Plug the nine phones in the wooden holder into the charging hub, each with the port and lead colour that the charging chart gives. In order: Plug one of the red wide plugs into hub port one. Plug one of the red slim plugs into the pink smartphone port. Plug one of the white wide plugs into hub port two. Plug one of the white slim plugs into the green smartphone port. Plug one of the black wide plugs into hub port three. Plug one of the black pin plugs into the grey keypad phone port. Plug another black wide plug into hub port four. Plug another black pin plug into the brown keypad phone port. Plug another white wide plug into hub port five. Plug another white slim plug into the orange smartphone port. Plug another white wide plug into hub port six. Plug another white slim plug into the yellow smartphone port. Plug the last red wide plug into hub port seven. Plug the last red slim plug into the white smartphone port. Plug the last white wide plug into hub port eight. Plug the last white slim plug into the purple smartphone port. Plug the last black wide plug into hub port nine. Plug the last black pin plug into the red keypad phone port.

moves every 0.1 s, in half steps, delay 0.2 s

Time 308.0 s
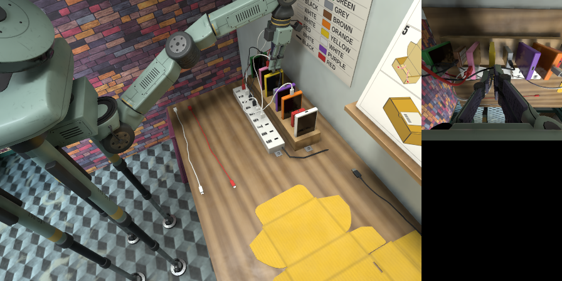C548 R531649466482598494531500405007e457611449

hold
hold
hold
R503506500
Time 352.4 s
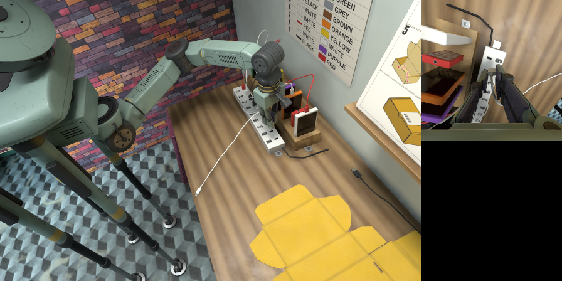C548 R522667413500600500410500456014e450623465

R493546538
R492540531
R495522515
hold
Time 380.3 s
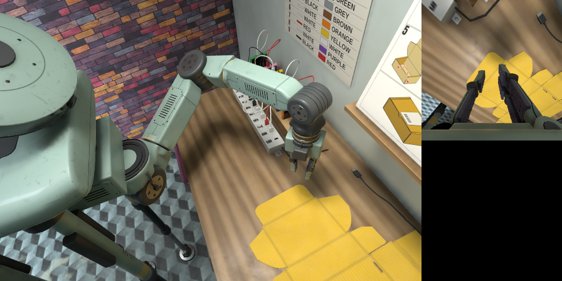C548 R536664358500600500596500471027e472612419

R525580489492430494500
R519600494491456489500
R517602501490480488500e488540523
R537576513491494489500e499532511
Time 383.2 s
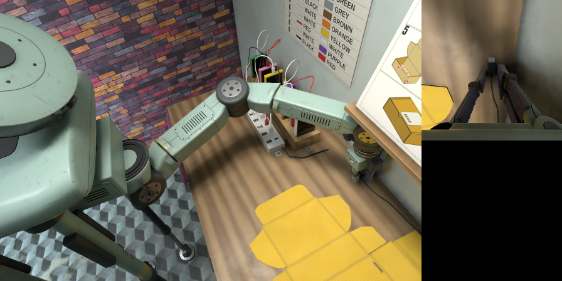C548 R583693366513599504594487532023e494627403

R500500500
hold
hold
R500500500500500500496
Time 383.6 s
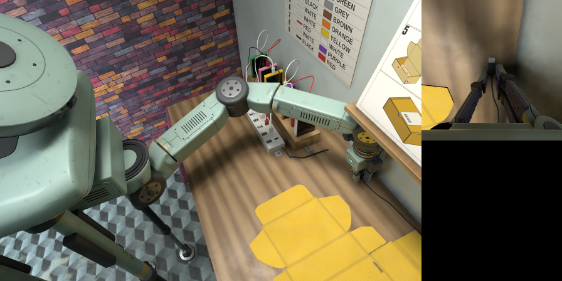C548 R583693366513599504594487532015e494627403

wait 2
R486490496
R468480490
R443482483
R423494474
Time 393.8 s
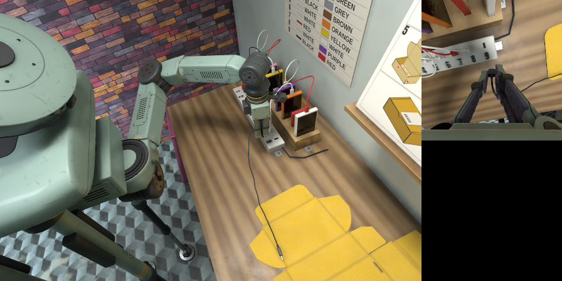C548 R513667403501600500492500400014e431623438

R534496503500592500500e530494495
R534498503502592499500e529494494
R534496503502592499500e531508497
R532500507500588500500e530504495
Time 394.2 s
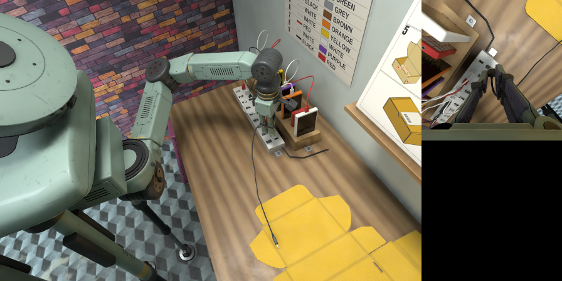C548 R521666404500600500433500426014e438622437

R523518517500568500500e509496498
R506540529500542497500e490508503
R494546534500520497500
R492542531
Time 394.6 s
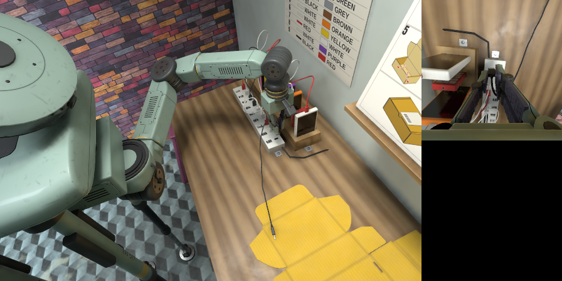C548 R525670407500600500406500467014e441623437

R494524518
hold
hold
hold
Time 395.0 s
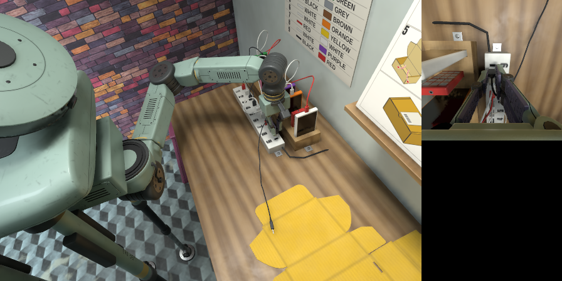C548 R524676412501600499405501470014e438626438

hold
hold
hold
R500502500
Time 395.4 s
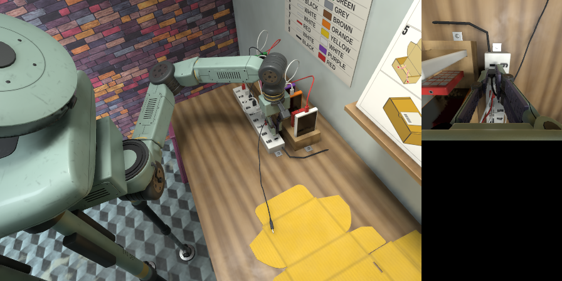C548 R524676411501600500405501470014e438626438

R499504498501500502500
R499508496503500503500
R500508494505500503500
R502510496505500503500
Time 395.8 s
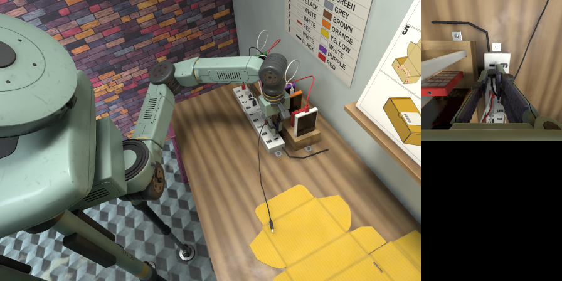C548 R524677411500600500405500470014e438626438

R502508496504500502500
R500510497
R500510497501500502500
R499510498
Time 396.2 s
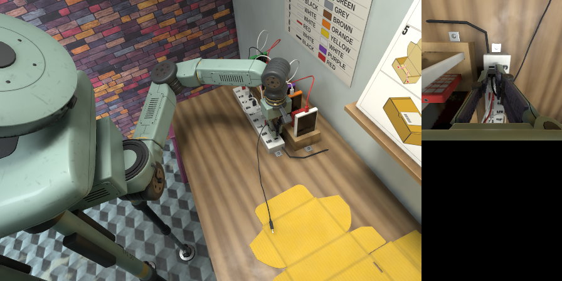C548 R524679410499600503405500470014e440626437

R500510500
R500514500
R500516500
R499518498
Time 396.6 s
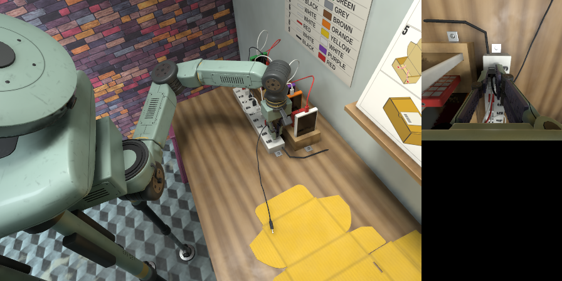C548 R524680410498600504405500470014e440626437

R499524498
R500526500
R498522501
hold
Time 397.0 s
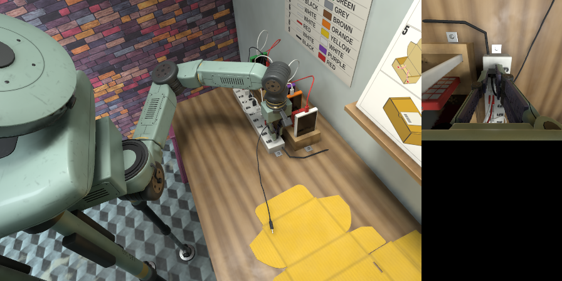C548 R524681410498600504405500470014e441627438

hold
R498506501
R498500501
R498498501
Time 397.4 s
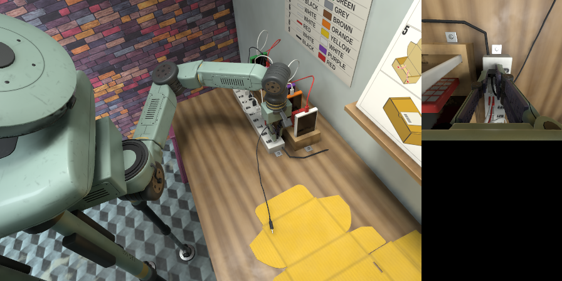C548 R524681410498600504405500470014e440627438

hold
hold
R498498501500500500514
hold
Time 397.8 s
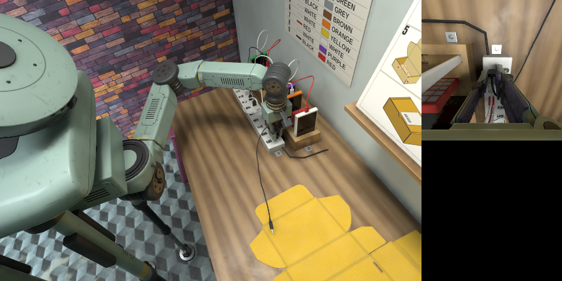C548 R524681410498600503405499470014e440627438

hold
hold
hold
hold
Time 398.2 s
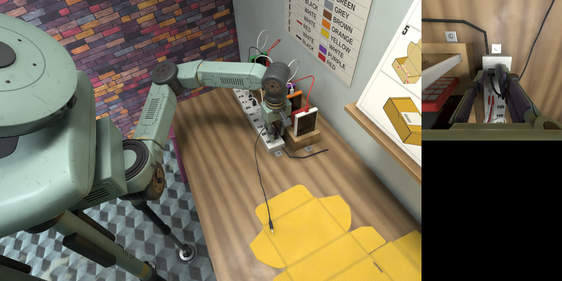C548 R524681410498600503405499470029e440627438

hold
R509490477
R515474453
R517442446497500500500
R515410456496500498500
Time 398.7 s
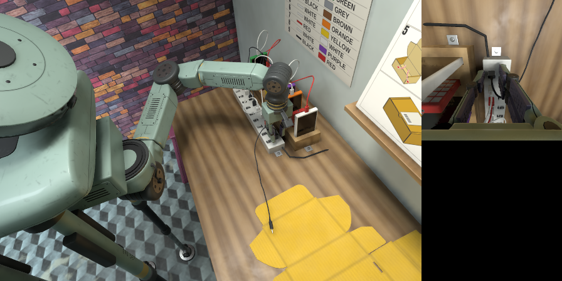C548 R526679405498600503405499470029e443625437

R511382475496500498500
R503374485496500498515
R492390462497504500500
R482426426497508500500
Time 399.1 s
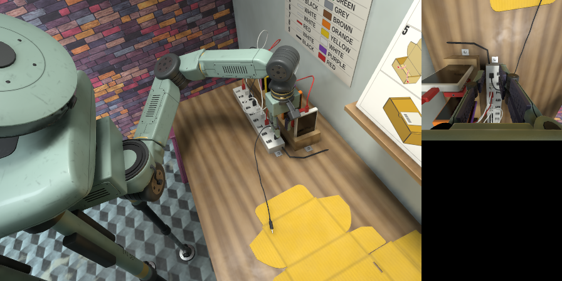C548 R528656399499600501405500470029e447615433

R474476396498510501500
R469514380498510501500
R467534368500512500500
R465536367500512500500
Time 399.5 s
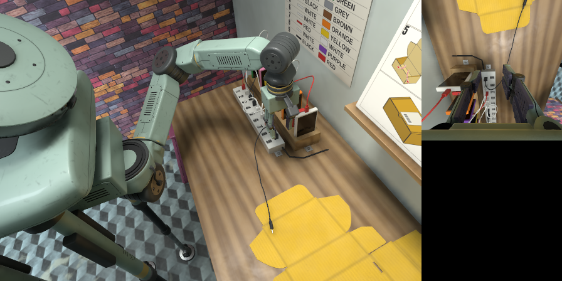C548 R522648379499600500403499476044e450609429

R467534371498512501500
R467532378497512500500e562506474
R474528404497508500500e564524480
R481520432497506500500e551522483
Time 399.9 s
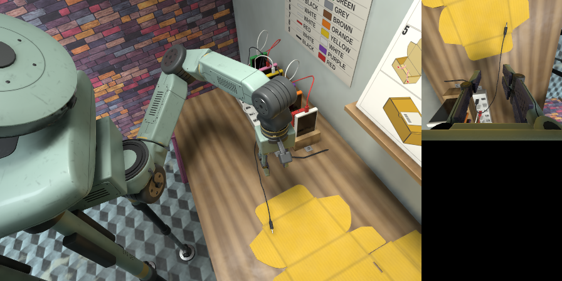C548 R515655353500600501401500484044e461607423

R491510465
R497504487
hold
hold
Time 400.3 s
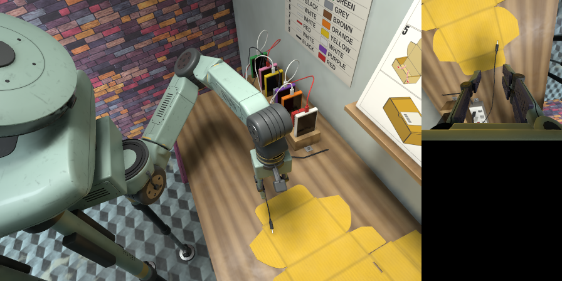C548 R512658343500600500401500487044e468610421

hold
hold
hold
R500500497500482500500
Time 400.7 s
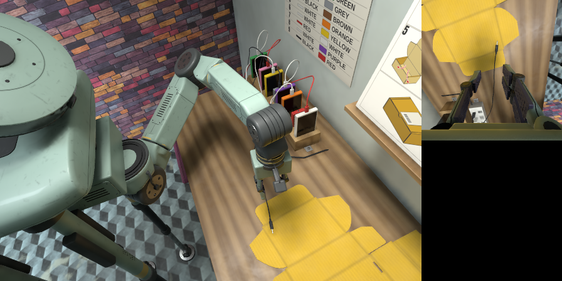C548 R512658343500600499401500487044e468610421

R500500494501462502500
R498500491501440502500e505494493
R497500487500424500500e516514497
R498500486500414500500e513506494
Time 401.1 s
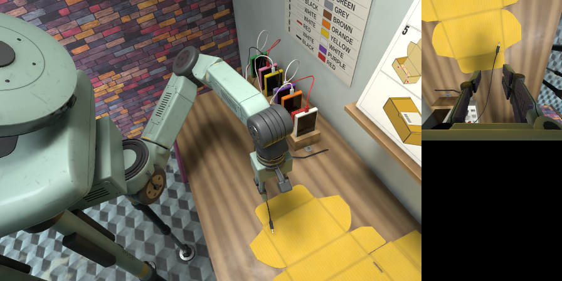C548 R512658342499600500407499463044e468608420

R498500486500410500500e509498492
R497500484500410500500e509498492
R497500484500410500500e515506493
R498500486500410500500e508494491
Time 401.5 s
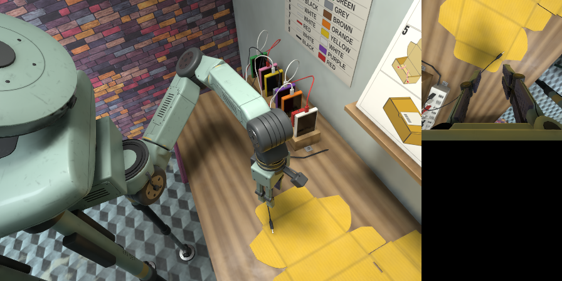C548 R511658339500600499448499415044e470609419

R497500487500408500500e509498492
R497500487500410500500e512502492
R497502484500410500500e515504490
R498502486501412502500e518508490
